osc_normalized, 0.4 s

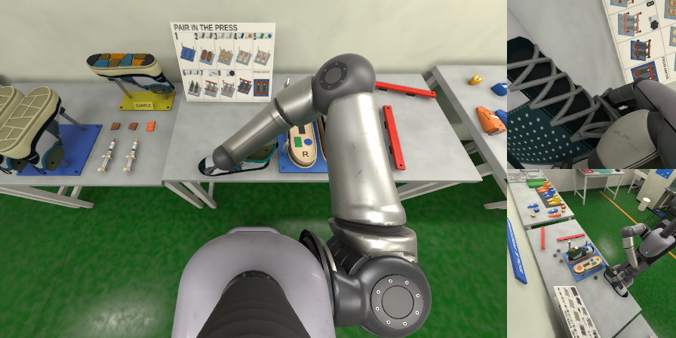R 422 49 873, 5 -29 -96, 99 15 0, 62, tips 13 1 105, 18 76 108, 3 76 105, -11 77 102. Base. Head 0 66. Camera 110 -1 1440, 41 0 -91, 0 -100 0

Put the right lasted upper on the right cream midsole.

[-0.001, -0.003, 0.097, 0.000, 0.000, 0.000, 0.35, 0.000, 0.000, 0.000, 0.000, 0.000, 0.000, 0.000, 0.000, 0.000, 0.000, 0.000, 0.000, 0.000, 0.000, 0.000, 0.000, 0.000]
